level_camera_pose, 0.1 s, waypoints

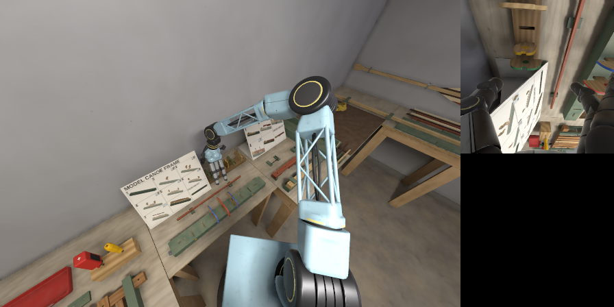R -131 782 574, -18 97 -15, 62 0 -78, 129, tips 0 -77 176, 30 125 157, 0 75 178, -30 125 157. Base. Camera 952, 0 74 67, 100 0 0
R467696393482597485562500422129t500500500i500500500m500500500r500500500 B500500500

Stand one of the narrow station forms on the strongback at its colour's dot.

R462712400479597485562501421131
